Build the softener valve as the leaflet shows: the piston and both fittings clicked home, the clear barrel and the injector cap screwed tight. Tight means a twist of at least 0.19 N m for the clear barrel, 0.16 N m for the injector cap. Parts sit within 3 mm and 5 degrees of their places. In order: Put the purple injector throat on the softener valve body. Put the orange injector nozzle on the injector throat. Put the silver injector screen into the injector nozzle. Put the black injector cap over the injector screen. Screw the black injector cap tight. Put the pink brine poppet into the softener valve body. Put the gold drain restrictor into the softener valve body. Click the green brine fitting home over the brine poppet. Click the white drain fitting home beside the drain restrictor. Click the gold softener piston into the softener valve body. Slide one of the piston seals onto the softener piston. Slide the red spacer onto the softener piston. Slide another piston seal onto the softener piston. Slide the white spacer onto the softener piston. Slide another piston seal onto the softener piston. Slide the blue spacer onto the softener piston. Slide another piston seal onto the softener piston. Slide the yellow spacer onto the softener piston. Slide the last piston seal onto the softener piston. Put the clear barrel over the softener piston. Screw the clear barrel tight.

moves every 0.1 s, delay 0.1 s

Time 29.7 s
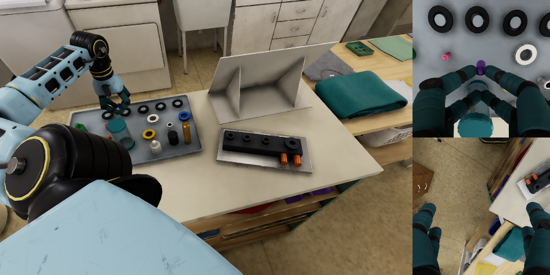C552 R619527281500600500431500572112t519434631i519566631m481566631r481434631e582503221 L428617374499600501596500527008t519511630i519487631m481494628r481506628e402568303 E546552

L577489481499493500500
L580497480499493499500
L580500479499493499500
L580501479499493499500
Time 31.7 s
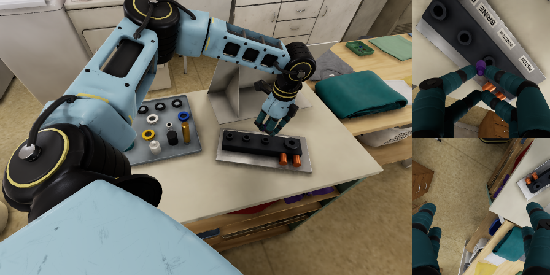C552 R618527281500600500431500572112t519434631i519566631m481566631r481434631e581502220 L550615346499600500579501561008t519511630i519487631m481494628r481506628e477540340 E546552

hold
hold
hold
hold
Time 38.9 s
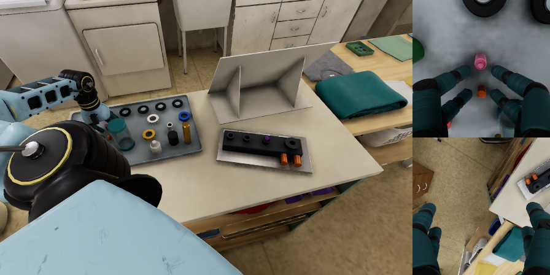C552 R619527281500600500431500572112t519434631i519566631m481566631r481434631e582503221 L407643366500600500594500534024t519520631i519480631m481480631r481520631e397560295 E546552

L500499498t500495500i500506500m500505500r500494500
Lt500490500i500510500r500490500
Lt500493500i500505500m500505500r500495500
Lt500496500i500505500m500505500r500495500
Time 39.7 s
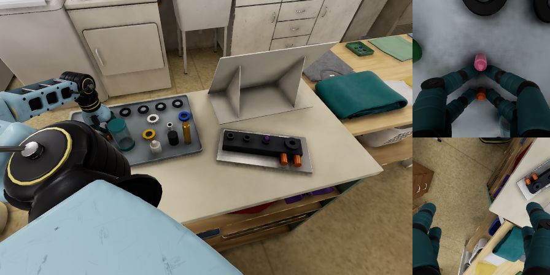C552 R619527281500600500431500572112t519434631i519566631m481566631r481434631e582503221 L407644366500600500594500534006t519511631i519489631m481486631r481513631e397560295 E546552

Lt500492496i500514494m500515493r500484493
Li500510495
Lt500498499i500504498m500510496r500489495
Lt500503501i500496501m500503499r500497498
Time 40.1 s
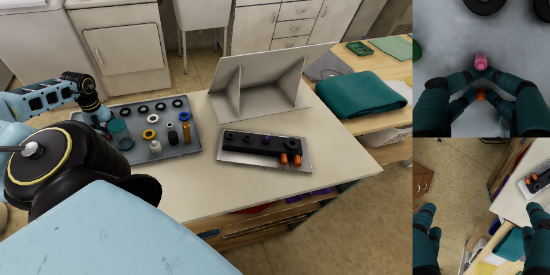C552 R619527281500600500431500572112t519434631i519566631m481566631r481434631e582503221 L407644366500600500594500534000t519507629i519495628m481487630r481512631e397560295 E546552

Lr500497499
Lm500503499
Lt500497499i500504498m500509496r500490496
Lt500493497i500510495m500515493r500484493
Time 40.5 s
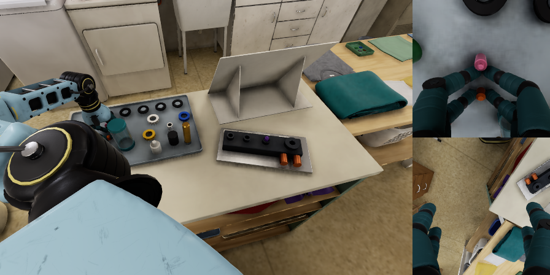C552 R619527281500600500431500572112t519434631i519566631m481566631r481434631e582503221 L407644366500600500594500534002t519510629i519492629m481487631r481513631e397560295 E546552

Li500510495
Lt500497499i500504498m500510496r500489495
Lt500503502i500496502m500503500r500497499
hold
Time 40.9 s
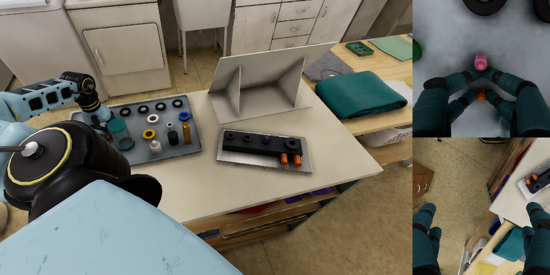C552 R619527281500600500431500572112t519434631i519566631m481566631r481434631e582503221 L407644366500600500594500534000t519507629i519495628m481487630r481512630e397560295 E546552

Lm500503499
Lt500497498i500504498m500509496r500491496
Lt500493496i500511495m500515493r500485493
Lm500515493
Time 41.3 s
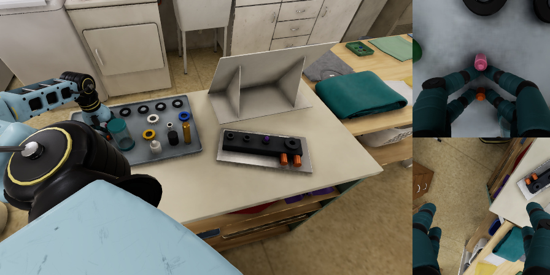C552 R619527281500600500431500572112t519434631i519566631m481566631r481434631e582503221 L407644366500600500594500534000t519508629i519493628m481487630r481512630e397560295 E546552

Lt500498499i500504498m500511496r500489496
Lt500503502i500496502m500503499r500497499
hold
Lm500503499
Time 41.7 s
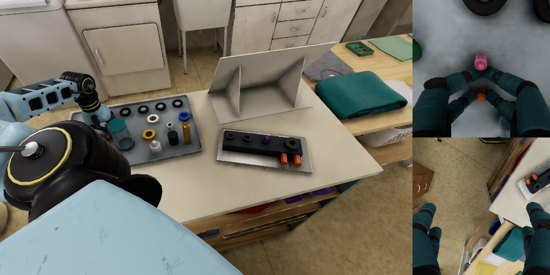C552 R619527281500600500431500572112t519434631i519566631m481566631r481434631e582503221 L407644366500600500594500534000t519509629i519494628m481487631r481512631e397560295 E546552

Lt500498499i500503499m500509497r500490497
Lt500493497i500511495m500515494r500485494
Lr500485493
Lr500485493
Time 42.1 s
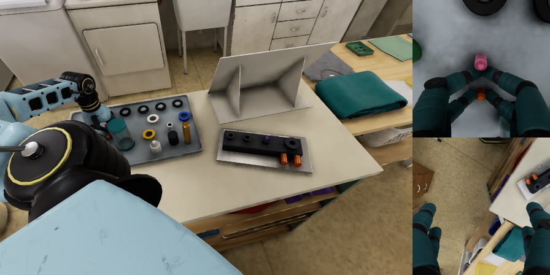C552 R619527281500600500431500572112t519434631i519566631m481566631r481434631e582503221 L407644366500600500594500534000t519507629i519495628m481487630r481512631e397560295 E546552

Lt500501500i500499500m500506498r500494498
Lt500503501i500495501m500503499r500497499
Lt500503501
Lt500501500i500499500m500506498r500494498
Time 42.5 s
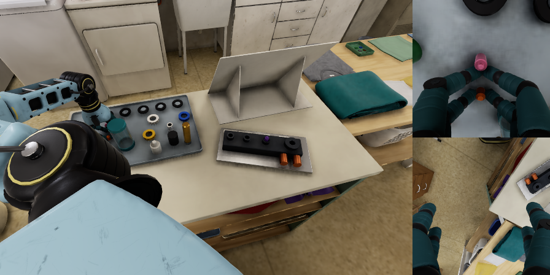C552 R619527281500600500431500572112t519434631i519566631m481566631r481434631e582503221 L407644366500600500594500534001t519510630i519492629m481486631r481512631e397560295 E546552

Lt500495498i500508497m500512495r500488495
Lt500492497i500511495m500515493r500485493
Lr500485493
Lt500498499i500504498m500511496r500489495
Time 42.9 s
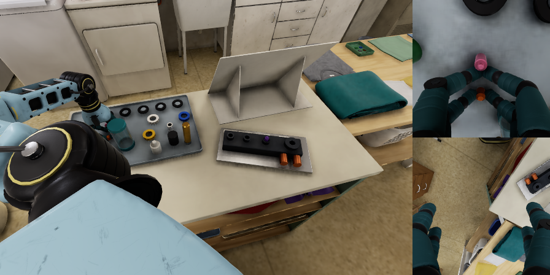C552 R619527281500600500431500572112t519434631i519566631m481566631r481434631e582503221 L407644366500600500594500534000t519507629i519495628m481487630r481511630e397560295 E546552

Lt500504501i500496502m500503499r500497499
hold
hold
Lt500497499i500503498m500509496r500491496
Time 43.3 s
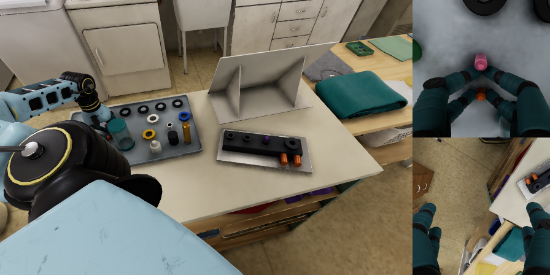C552 R619527281500600500431500572112t519434631i519566631m481566631r481434631e582503221 L407644366500600500594500534002t519510630i519492629m481486631r481512631e397560295 E546552

Lt500493497i500510495m500515494r500485493
Lt500492497i500511495
Li500508496m500515494
Lt500501501i500498501m500506498r500494498
L501492498t500504501i500495502m500503499r500497499
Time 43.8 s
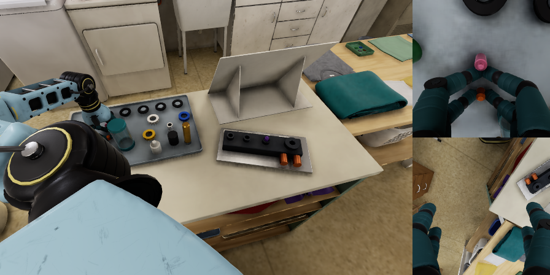C552 R619527281500600500431500572112t519434631i519566631m481566631r481434631e582503221 L407644366500600500594500534000t519507629i519495628m481487630r481512630e397560295 E546552

L501480498
L501462498t500501500i500499500m500506498r500494498e496492490
L502444497t500495498i500507497m500512495r500488495e496492489
Re500501501 L508432496500499500500t500492497i500512495m500515494r500484493e496490487
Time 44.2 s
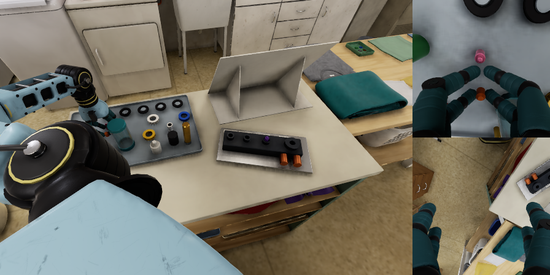C552 R619527281500600500431500572112t519434631i519566631m481566631r481434631e582503221 L408633366500600501594500534000t519509629i519493629m481487630r481512631e396558292 E546552

L517426492r500485493e496489488
L531433487499498500500t500498499i500504498m500511495r500489495e497489492
L547446482499497500500t500503502i500495502m500503499r500497499e499493498
L561466477499496500500e500498501
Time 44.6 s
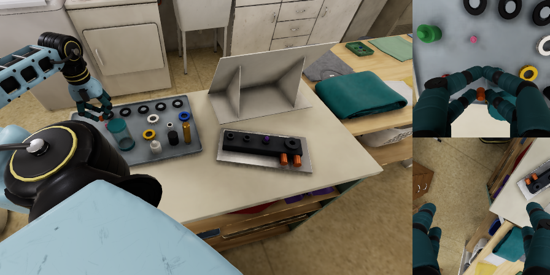C552 R619527281500600500431500572112t519434631i519566631m481566631r481434631e582503221 L416611363500600501593500536000t519508629i519494628m481487630r481512630e395555289 E546552

L570484474499495500500t500503501i500496501
L575498474499495500500t500498498i500504498m500509496r500491496
L578505475499495499500t500493497i500511495m500515494r500485494e508499527
L579508478499495499500t500492497i500511495r500485493e510500534
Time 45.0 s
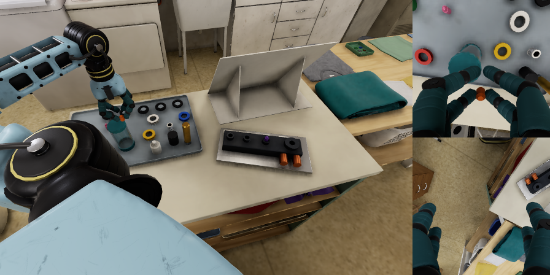C552 R619527281500600500431500572112t519434631i519566631m481566631r481434631e582503221 L440608355498600501591501541000t519508629i519494628m481487630r481512630e396554293 E546552

L580508481499495499500e515499544
L581509484499495499500t500502501i500498501m500506498r500494498e523497553
L582509486499495499500t500504501i500495502m500503499r500497499e531496559
L582509489500495499500
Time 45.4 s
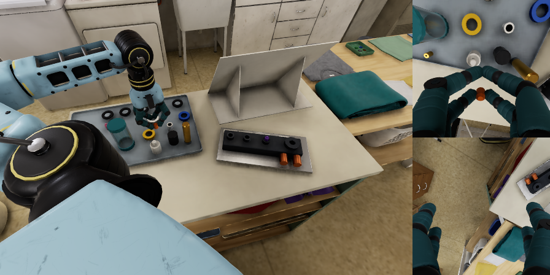C552 R618527281500600500431500572112t519434631i519566631m481566631r481434631e582503221 L466611350498600500589501546000t519509629i519493629m481487631r481512631e403553309 E546552

L582508492500495499500t500501500i500499500m500506498r500494498
L582509494500495499500t500495498i500507497m500512495r500488495
L582509496500495498500t500492497i500512495m500515494r500485493
L582509499500495499500r500485493
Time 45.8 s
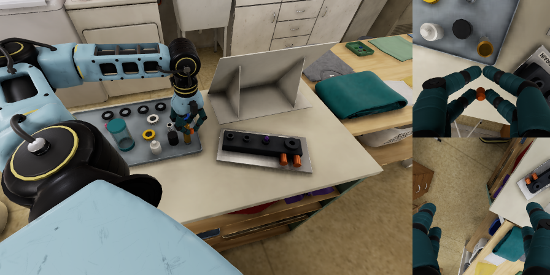C552 R618527281500600500431500572112t519434631i519566631m481566631r481434631e582503221 L493615349498600500586502551000t519507629i519495628m481487630r481512630e420551329 E546552

L582508501500495499500t500497499i500504498m500511495r500489495
L582508503500494499500t500503501i500495501m500503499r500497499
L582508504501494498500e580499525
L581508506501495498500t500503501i500496501e580500517
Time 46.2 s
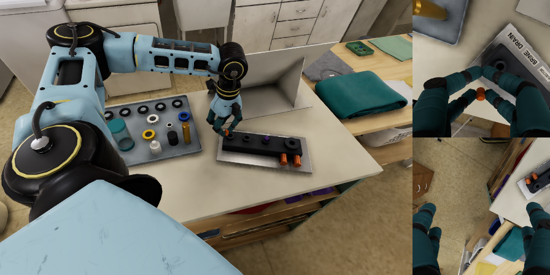C552 R618527281500600500431500572112t519434631i519566631m481566631r481434631e582503220 L519618350498600499582502557001t519509629i519492629m481486631r481512631e445550341 E546552

L578507507501495498500t500498499i500504498m500509496r500491496e579501508
L569506507501496499500t500493497i500511495m500515493r500485493
L554505506501497499500
L536503504i500508497
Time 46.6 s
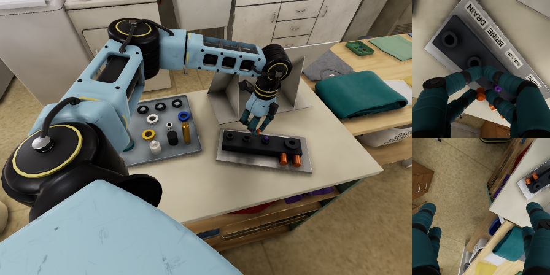C552 R618527281500600500431500572112t519434631i519566631m481566631r481434631e581503220 L542620353498600499580502560000t519507628i519495627m481487630r481512630e468551343 E546552

L519502501t500501501i500498501m500505498r500494498
L507500500501499498500t500503501i500495502m500503499r500497499
Lt500503501
Lt500501500i500499500m500506498r500494498
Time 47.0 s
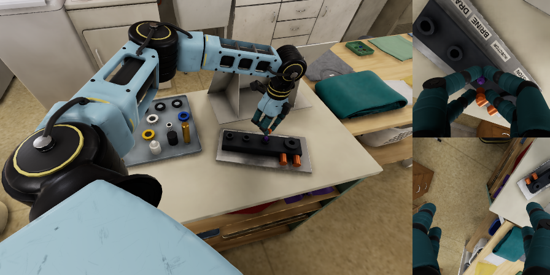C552 R618527281500600500431500572112t519434631i519566631m481566631r481434631e581502220 L547620354499600499579501561001t519510629i519492629m481486630r481512630e473551342 E546552

Lt500495498i500507497m500512495r500488495
Lt500492497i500511495m500515494r500485493
Li500510496
Lt500498500i500503499m500510497r500490496
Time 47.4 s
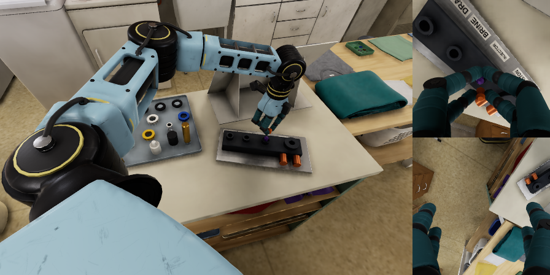C552 R618527281500600500431500572112t519434631i519566631m481566631r481434631e581503220 L547620354500600500579500561000t519507628i519495628m481487630r481511630e472551342 E546552

Lt500504501i500496502m500503499r500497499
L499504498t500504501m500503499
L499511498t500503501
L499517498501500500500t500497499i500503498m500509496r500491496
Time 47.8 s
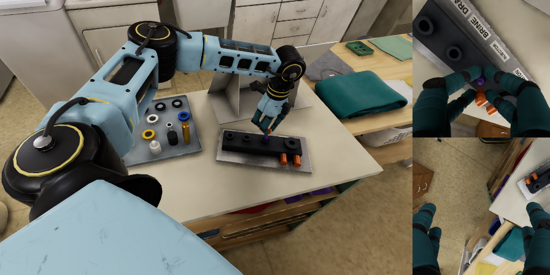C552 R618527281500600500431500572112t519434631i519566631m481566631r481434631e581503220 L547622354500600500579500561002t519510630i519492629m481486631r481512630e472552342 E546552

L499518499t500492497i500511495m500515494r500485494
L499514499m500515494
Lr500485494
Lt500501501i500498501m500506498r500494498
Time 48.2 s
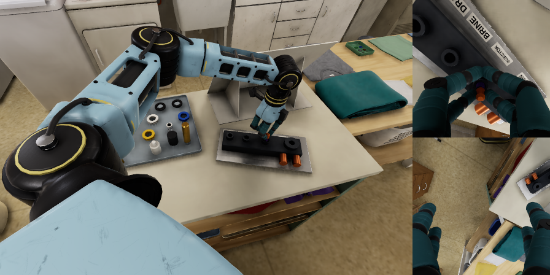C552 R618527281500600500431500572112t519434631i519566631m481566631r481434631e581503220 L547627354500600500579500561000t519507629i519495628m481487630r481511630e473554342 E546552

Lt500503501i500495502m500503499r500497499
Lt500503501
Lt500501500i500499500m500506498r500494498
Lt500497499i500504498m500509497r500491496
Lt500499500i500501499m500506498r500495498
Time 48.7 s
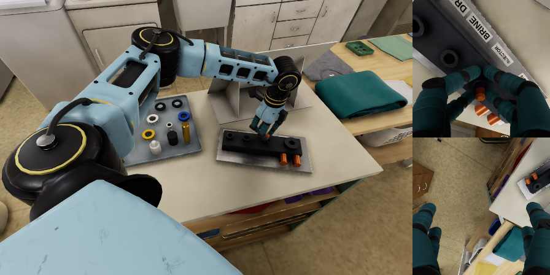C552 R618527281500600500431500572112t519434631i519566631m481566631r481434631e581503220 L547627354500600500579500561001t519509629i519492629m481486630r481512631e473554342 E546552

Lt500506501i500494502m500499500r500502500
Lt500511502i500488503m500495501r500507501
Li500489503m500494501r500507501
Li500492501r500506500
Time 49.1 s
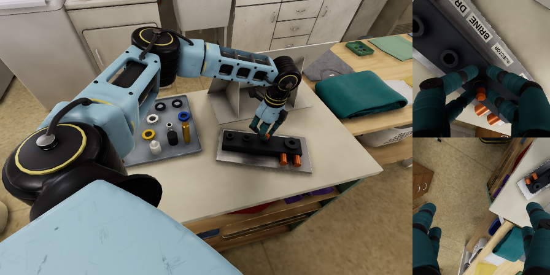C552 R618527281500600500431500572112t519434631i519566631m481566631r481434631e581503220 L547627354500600500579500561017t519517631i519485631m481483631r481517631e473554342 E546552

Lr500503500
Lm500499500
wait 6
L499488499
L497475498
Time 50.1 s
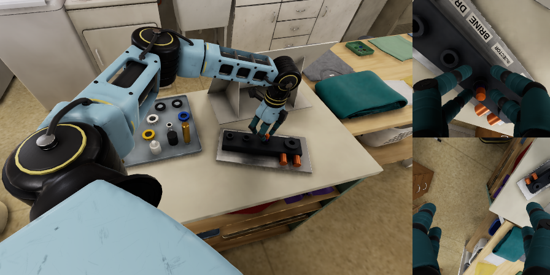C552 R618527281500600500431500572112t519434631i519566631m481566631r481434631e581503220 L547627354500600500579500561022t519519631i519481631m481481631r481519631e473554342 E546552

L485461495500502500500
L470456491500504500500t500505500i500495500m500495500r500505500
L451464487500506500500
L436477485499507501500
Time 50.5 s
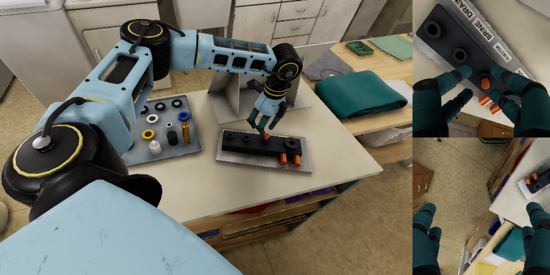C552 R618527281500600500431500572112t519434631i519566631m481566631r481434631e581503220 L541615352501600501580499559026t519521631i519479631m481479631r481521631e462549343 E546552

L427490486499508501500t500502500
L423496489499509501500
L422498495499510501500
L422498502499510501500
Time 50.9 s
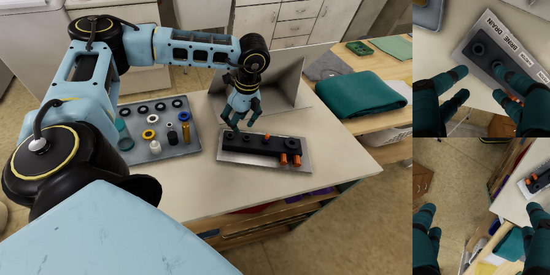C552 R618527281500600500431500572112t519434631i519566631m481566631r481434631e582503221 L518611349501600501586498552032t519524631i519476631m481476631r481524631e439549339 E546552

L423498509499510502500
L424499516499510502500
L427499524499510501500
L430500530500510501500
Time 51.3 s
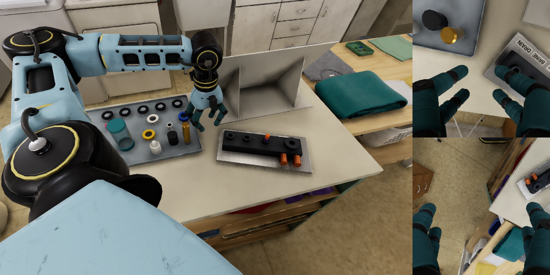C552 R618527281500600500431500572112t519434631i519566631m481566631r481434631e582503221 L493611353501600500591499542033t519524631i519476631m481476631r481524631e418551327 E546552

L433507535500509501500e471506470
L439518536500508501500e480506478
L452534530500506501500
L466547521501505501500
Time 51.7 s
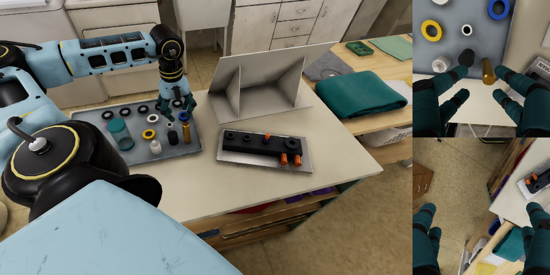C552 R618526281500600500431500572112t519434631i519566631m481566631r481434631e582503221 L472614364501600500595499532033t519524631i519476631m481476631r481524631e410552319 E546552

L480547512
L489539505
L495524501
hold
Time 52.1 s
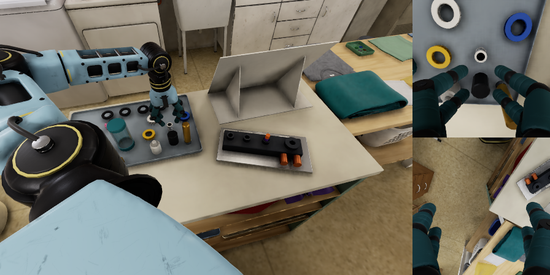C552 R618526281500600500431500572112t519434631i519566631m481566631r481434631e582503221 L466628369500600500596500529033t519524631i519476631m481476631r481524631e410552320 E546552

hold
hold
hold
L501512499
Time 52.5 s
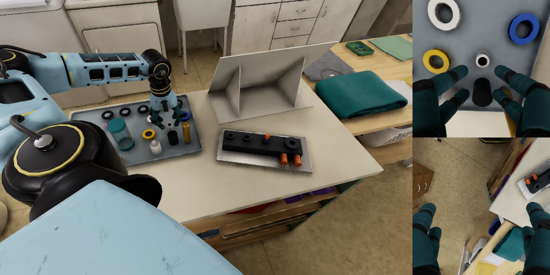C552 R618526281500600500431500572112t519434631i519566631m481566631r481434631e582503221 L465630369500600500596500529033t519524631i519476631m481476631r481524631e410552320 E546552

L501523499
L501529499
L501526499t500495500i500506500m500506500r500495500
L500517499500500500500i500510500
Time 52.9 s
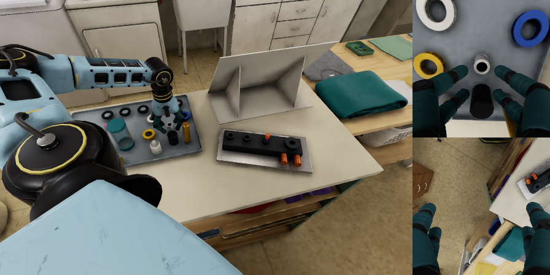C552 R618526281500600500431500572112t519434631i519566631m481566631r481434631e582503221 L466638369500600500596500529031t519524631i519476631m481477631r481524631e413552322 E546552

L500508498t500495500i500505500m500506500r500495500
Lt500495500i500505500m500506500r500495500
Lt500495500i500503500r500495500
Lt500497499i500506498m500505498r500495498
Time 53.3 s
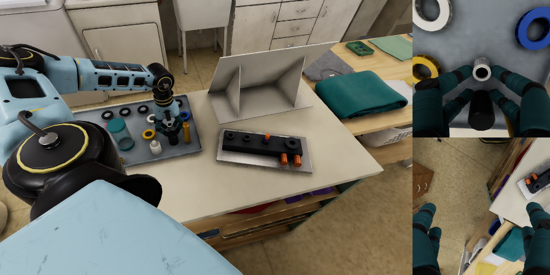C552 R618526281500600500431500572112t519434631i519566631m481566631r481434631e582503221 L466640369500600500596500529020t519518631i519482631m481484631r481517631e413553323 E546552

Lt500494497i500513495m500510495r500490496
Lt500491496i500518493m500514494r500486494
L500497499i500516493r500489495
L500486499t500489497i500517494m500508497r500492497
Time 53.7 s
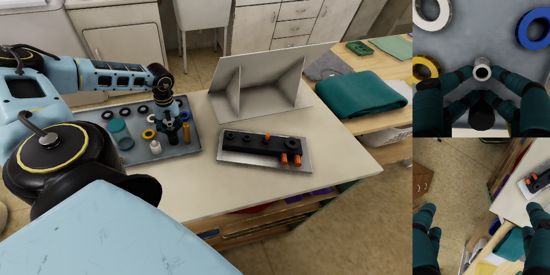C552 R618526281500600500431500572112t519434631i519566631m481566631r481434631e582503221 L466640369500600500596500529017t519517631i519484631m481494627r481507627e413553323 E546552

L501472498t500489496
L504453495t500491497i500514495m500503499r500497499
L510439491500499500500t500492498i500513496m500501500r500499500e492500489
L521435483500497501500t500491497i500515494m500503499r500497499e496502495
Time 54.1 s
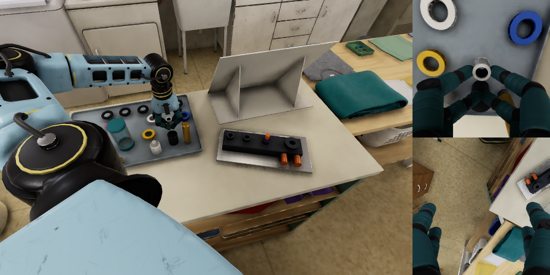C552 R618526281500600500431500572112t519434631i519566631m481566631r481434631e582503221 L467628368500600500596500529017t519517631i519484631m481494627r481507627e410552320 E546552

L533439474499495501500t500490497i500516494m500505498r500495498
L547457464499494501500t500490496i500517493
L557474458499493500500
L566488457499492500500
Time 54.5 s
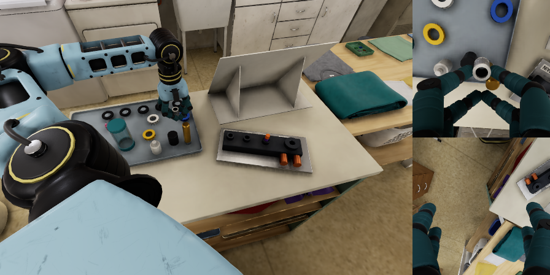C552 R618527281500600500431500572112t519434631i519566631m481566631r481434631e582503221 L480612359500600501594500535017t519517631i519484631m481494627r481507628e413552323 E546552

L570494459499491500500
L574497465499490500500
L577497471499490500500
L579498478500490499500
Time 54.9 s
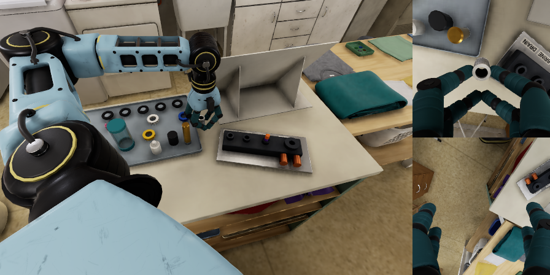C552 R618527281500600500431500572112t519434631i519566631m481566631r481434631e582503221 L504611347499600500589501545017t519517630i519484631m481494627r481507628e429550335 E546552

L581498484500491499500e578492528
L582498491500491499500e579491520
L582497497500491499500
L580499501500491499500
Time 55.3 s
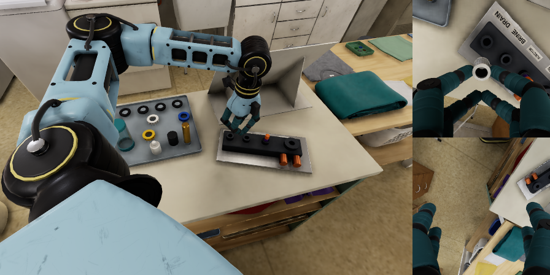C552 R618527281500600500431500572112t519434631i519566631m481566631r481434631e581503221 L530610344499600500584501554017t519517630i519484631m481494627r481507628e454547343 E546552

L574502504501492499500
L557510504501494498500
L538515502501496498500
L520513500
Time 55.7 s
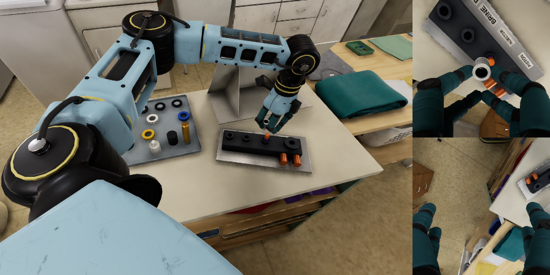C552 R618526281500600500431500572112t519434631i519566631m481566631r481434631e581503221 L550612346499600499580501560017t519517630i519484631m481494627r481507628e474548342 E546552

hold
hold
Lt500494498i500513495m500501500r500499500
Lt500497499i500509497m500496501r500504501
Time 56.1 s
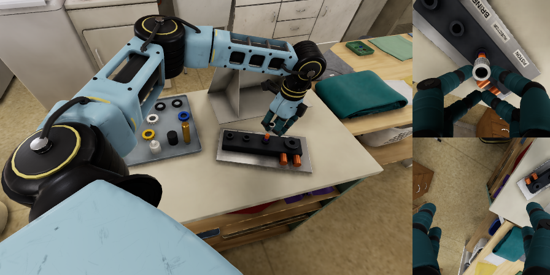C552 R618526281500600500431500572112t519434631i519566631m481566631r481434631e581503221 L553614346500600500579500561017t519517630i519484631m481494628r481507628e477549341 E546552

hold
L500504499t500496499
L500512499499499501500t500495499i500508497
L500518499499500502500
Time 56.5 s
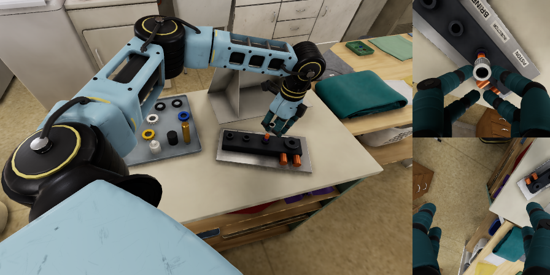C552 R618526281500600500431500572112t519434631i519566631m481566631r481434631e581503221 L553616346500600500579500561018t519518631i519484631m481491628r481511629e477549341 E546552

L500519499499500502500
L500517499
L499515499
L499515499
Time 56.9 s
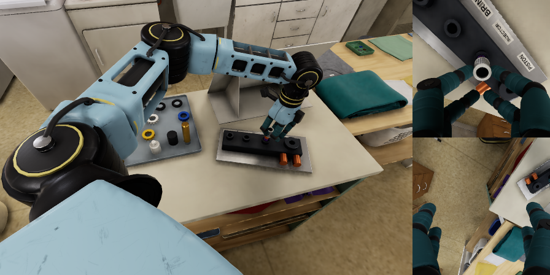C552 R618526281500600500431500572112t519434631i519566631m481566631r481434631e581503221 L553622346498600499579503561018t519518631i519484631m481490628r481511629e479552341 E546552

L499514499
L499512499
hold
hold
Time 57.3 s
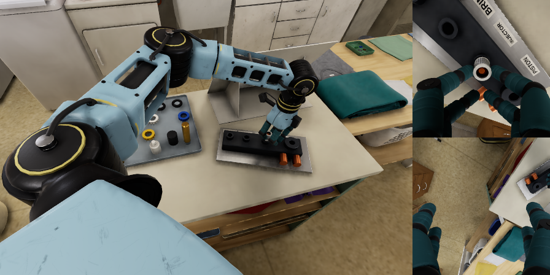C552 R618526281500600500431500572112t519434631i519566631m481566631r481434631e581503221 L553626346498600499579503561018t519518631i519484631m481490628r481511629e479554341 E546552

hold
Lt500496499i500506498
Lt500499500i500502499
Lt500501500i500499500m500499500r500501500
